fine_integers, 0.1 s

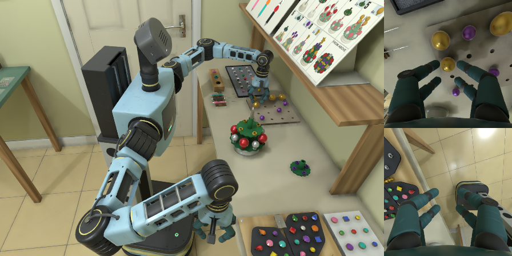R 337 -421 938, 0 0 -100, -100 2 0, 32, tips 19 -24 131, 19 24 131, -19 23 131, -19 -24 131. L 484 378 845, 0 -9 -100, 100 2 0, 29, tips 18 23 130, 19 -22 130, -19 -21 130, -19 21 130. Base. Camera 340 -765 1601, -13 74 -65, 99 17 0
33680,-42058,93767,22015,-22347,4,3187,1855,-2399,13089,1857,2408,13094,-1857,2348,13083,-1857,-2359,13093,48419,37755,84459,21566,22002,-955,2897,1842,2292,12992,1857,-2225,12980,-1857,-2128,13007,-1857,2098,13002,0,0,0

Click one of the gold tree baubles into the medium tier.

33683,-42040,93756,22013,-22347,-2,3147,1821,-2334,13096,1857,2397,13090,-1857,2336,13084,-1857,-2321,13094,48412,37732,82506,21546,21986,-971,712,1842,892,12592,1857,-225,12280,-1857,-128,12207,-1857,-2,12202,2,9,-2
